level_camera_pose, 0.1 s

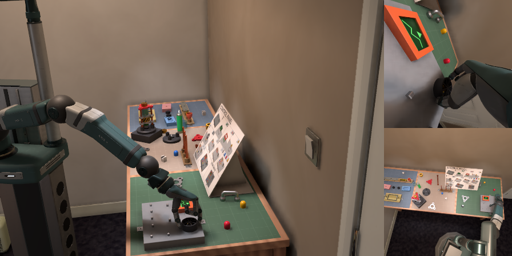R -42 816 1207, 11 89 -44, 98 -3 18, 30, tips 15 16 124, 16 78 125, 6 45 62. Base. Camera 867, -1 36 93, 100 4 0
R489704552511589456598497518030t500500500i500500500m500500500 B500500500

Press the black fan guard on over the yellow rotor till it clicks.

R489705552511589456598497518015t504529493i502472493
